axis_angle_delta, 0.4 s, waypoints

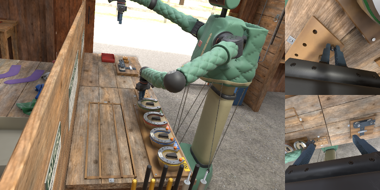R 755 -271 1370, 0 0 -100, 0 -100 0, 110. L 564 26 871, 0 0 -100, 86 50 0, 14. Base. Camera 977 1530 1664, -24 -86 -44, -97 19 15

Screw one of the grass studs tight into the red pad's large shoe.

right position: 0.0 -0.1 0.0; rotation: -0.93 0.35 -0.04 0.1
left position: -0.6 3.2 5.8; rotation: 0.01 -0.02 1.00 12.6; gripper: 1.0
base: 0.0 0.0 0.0
